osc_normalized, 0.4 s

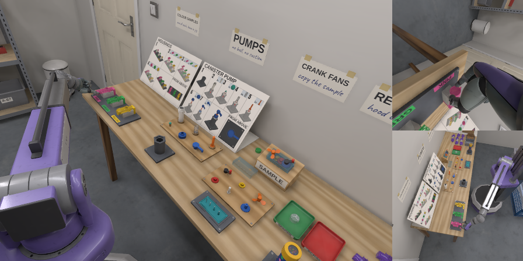R 657 605 48, 75 -47 -47, 31 87 -38, 6, tips 15 28 121, 15 65 123, 7 32 71, -8 28 65, -17 31 56. Base. Camera -45 -410 745, 69 35 -63, 52 -85 10

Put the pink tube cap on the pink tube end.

[0.012, -0.003, 0.003, 0.069, 0.192, 0.002, 1.00, -0.006, -0.005, 0.003, 0.005, -0.009, 0.001, 0.000, 0.000, 0.000, 0.001, 0.004, -0.008, 0.000, 0.000, 0.000, 0.000, 0.000, 0.000]
